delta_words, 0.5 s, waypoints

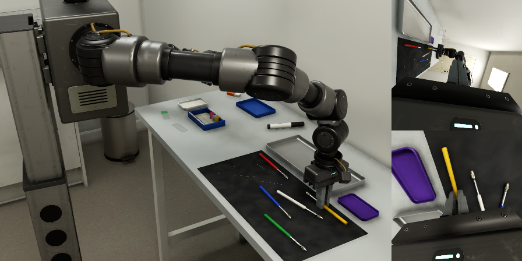R 319 739 1000, 0 100 0, -89 0 -46, 7. L 99 522 1435, 70 0 -72, 0 -100 0, 0. Camera 751, -1 45 89, 100 3 0

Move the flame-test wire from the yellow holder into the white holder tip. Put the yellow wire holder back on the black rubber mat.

R left 1 up 16 open 15 L up 1
